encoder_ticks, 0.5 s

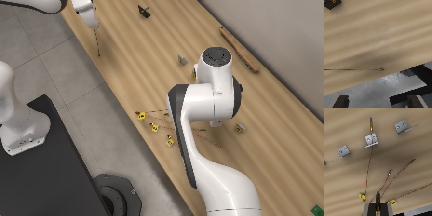R joints -29 70 86 88 -70 87 -100, 677 -70 155, 0 0 -100, -37 -93 0, 5. L joints 61 -30 -71 135 -30 56 -190, 533 468 211, 7 -6 -100, -33 -94 3, 80. Camera 402 -320 954, 16 37 -91, 83 -55 -8
1720,2848,3027,3054,1248,3034,912,5,2745,1702,1238,3581,1703,2689,-112,80

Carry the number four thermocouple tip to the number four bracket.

1605,2867,3053,3098,1225,3046,567,0,2745,1702,1239,3581,1702,2689,-112,80
